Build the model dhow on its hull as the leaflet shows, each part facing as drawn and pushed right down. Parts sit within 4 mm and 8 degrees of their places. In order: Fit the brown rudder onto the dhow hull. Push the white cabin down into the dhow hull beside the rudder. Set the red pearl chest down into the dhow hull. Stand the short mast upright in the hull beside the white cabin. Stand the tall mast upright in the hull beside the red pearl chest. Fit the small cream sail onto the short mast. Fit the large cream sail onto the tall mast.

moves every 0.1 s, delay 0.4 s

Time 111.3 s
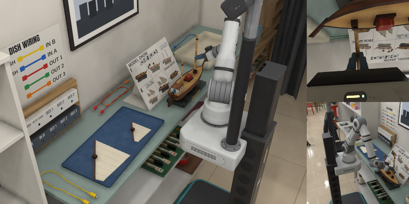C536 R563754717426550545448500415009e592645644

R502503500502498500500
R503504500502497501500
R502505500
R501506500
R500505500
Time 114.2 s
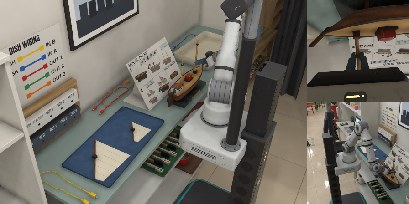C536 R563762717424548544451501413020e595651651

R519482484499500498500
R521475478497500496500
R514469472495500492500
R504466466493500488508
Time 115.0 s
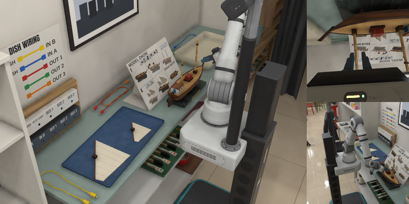C536 R572750706429557542450501413020e593637630

R469493465492500485500
R470498469493499487500
R472501472493499489500
R473503475493500490500
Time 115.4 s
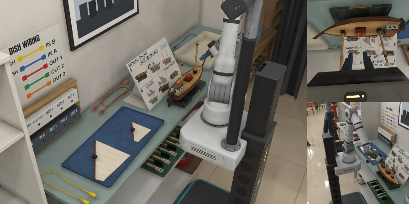C536 R566741691442574534451501413028e583629610

R474504477494500491500
R475505478495500491500
R476506479495500492500
R475507480495500492500
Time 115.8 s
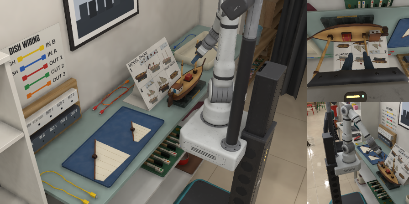C536 R552740676460589524451502413028e577627591

R475508480494500492500
R474509479494500491500
R472511477494500491500
R469512476494500490500
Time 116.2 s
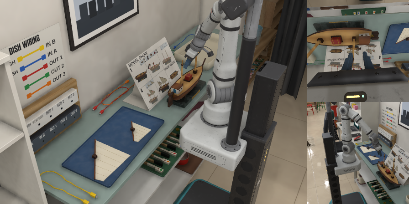C536 R541742667473595517451502413028e576627589

R466514474493500489500
R463517472492500488500
R461519471492501487500
R460520470492501487500
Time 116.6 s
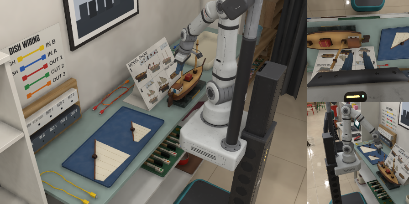C536 R530746658486599509452501412028e573627594

R461521470492500487500
R462521470491500487500
R462522471491501487500
R462523471491501487500
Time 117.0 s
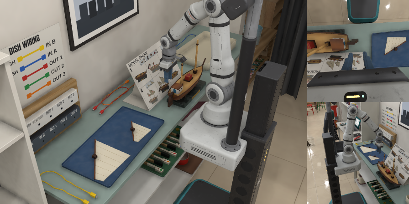C536 R514754646506600499451502413028e557630604

R462524471491500487500
R463524471491500487500
R464525471491501486500
R465526470491501486500
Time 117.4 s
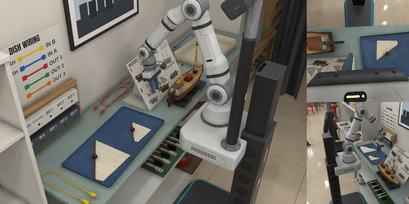C536 R499762635523597489452502412028e540636609

R467528470491501486500
R470530471491500486500
R477532474492500488500
R485533478494501491500
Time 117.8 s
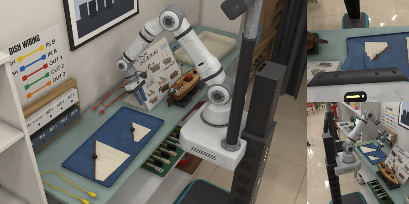C536 R482773621545586477452501412028e510656612

R495528485497501495500
R501522492
R502513497499500500500
hold
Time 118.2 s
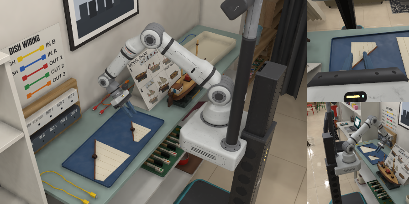C536 R470786609560573468452501412028e493677611

hold
hold
hold
hold
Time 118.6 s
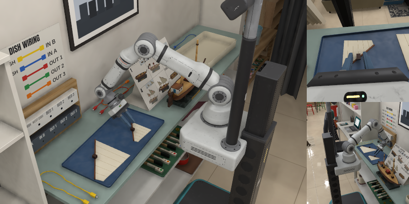C536 R470794606563570466452501412028e490682610

R501505499500501501500
R503510498500501502500
R503512498
R503510498
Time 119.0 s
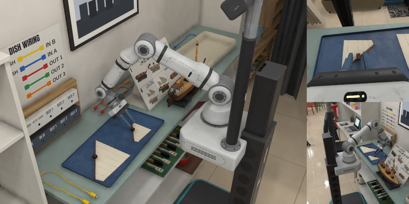C536 R470794606563570466452500412028e490682611

R503509498
R502507499
R501504499
R501503500
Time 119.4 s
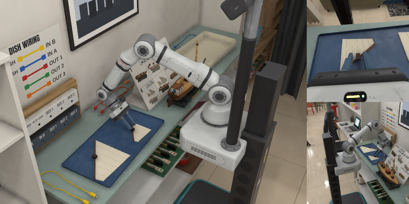C536 R471799605561571465451499413028e489683611

hold
hold
R500499500500500500471
hold
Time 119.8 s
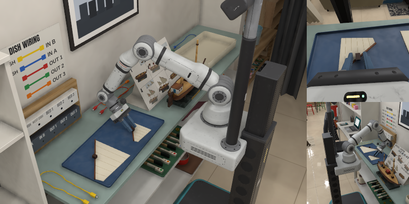C536 R471801605561571465451499413028e489685611

hold
hold
hold
hold
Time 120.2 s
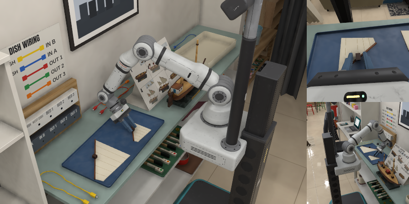C536 R472801605561571465451499413023e489685611

R500499500
R500492500
R501483500501501500500
R503472501504504499500
R505466503507507497500
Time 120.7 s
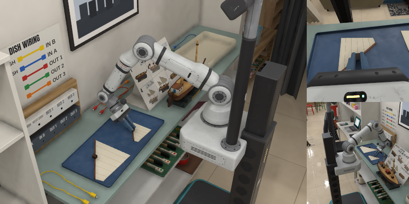C536 R472801605561571465451499413013e489685611

R507466505509511495500
R509469507511513493500
R511471508511514493500
R512473508512514493500
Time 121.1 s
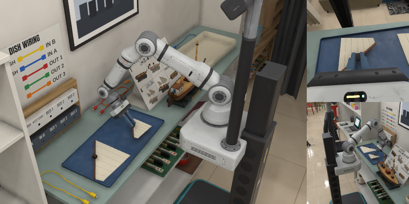C536 R472792605560572465447503415013e491679610

R514474508512514494500
R516474509512514493500
R517474510512515493500
R517475511511515493500
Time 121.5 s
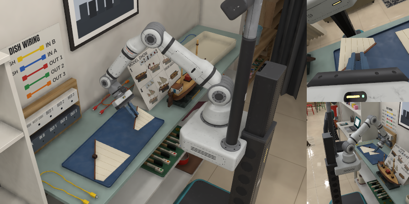C536 R477778609560572465432524431013e500666611

R518476512511514494500
R519476512512514493500
R520476513512514493500
R521477513512514493500
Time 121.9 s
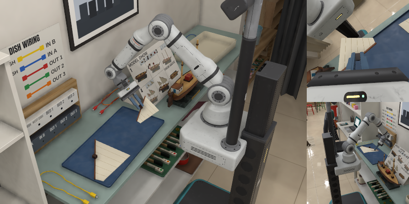C536 R484767613559573465422541453013e509657612

R522478514511514493500
R522479514511514493500
R522479515512514493500
R522479515512514493500
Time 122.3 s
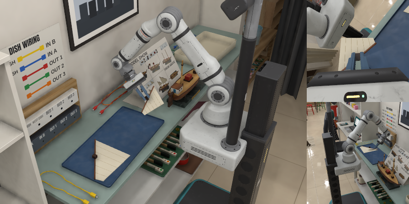C536 R492757619559573465419555478013e519649613

R523480515511514493500
R523481516511514493500
R523482516512514493500
R523482516512514493500
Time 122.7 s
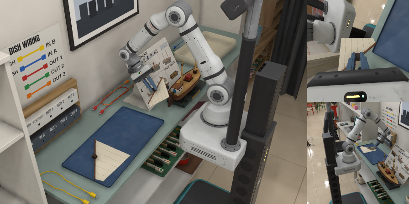C536 R501749624558573465422563502013e526644613

R523483516511514493500
R523484517511514493500
R523484517512514493500
R523485517512514492500
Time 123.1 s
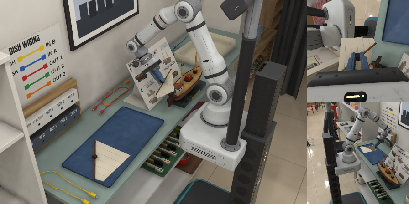C536 R511741631558573465432568529013e535639613

R523486518511514492500
R522487519511514493500
R521487519512514493500
R521488518512514492500
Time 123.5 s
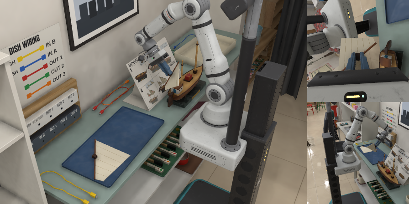C536 R522734639558574465451566557013e545635613

R521489519511514492500
R520491519511514493500
R519492520511514493500
R518492520512514492500
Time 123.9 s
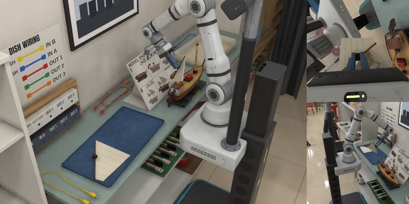C536 R531728647558573465472559576013e551633613

R516494520512514492500
R515496520511514492500
R513497520511514492500
R510499521511514493500
